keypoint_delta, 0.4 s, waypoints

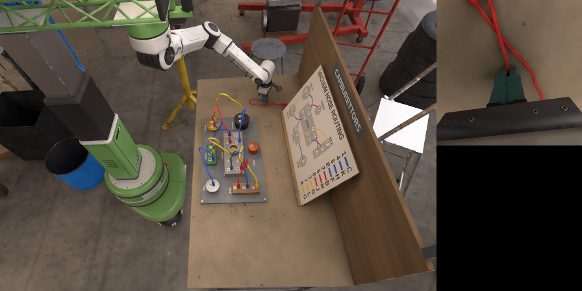R 205 1112 1038, 6 100 -4, -48 0 -88, 5. Base. Camera 1125, -5 84 55, 100 7 0

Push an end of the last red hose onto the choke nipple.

R479469511533494478538494486 B500500500
